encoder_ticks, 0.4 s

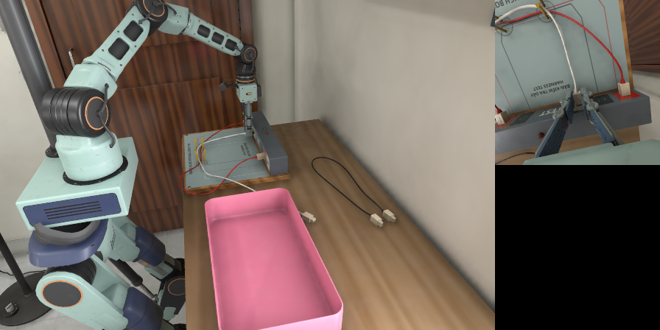R joints -63 60 -36 73 37 60 21, 465 412 63, -3 -1 -100, 0 100 -1, 17. Torso joints 355. Base. Camera 293 -805 621, 11 86 -50, 98 -17 -7
1329,2733,1638,2884,2472,2730,2289,17,355,0,0,2048

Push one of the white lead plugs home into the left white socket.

1327,2733,1635,2886,2470,2710,2290,9,355,0,0,2048
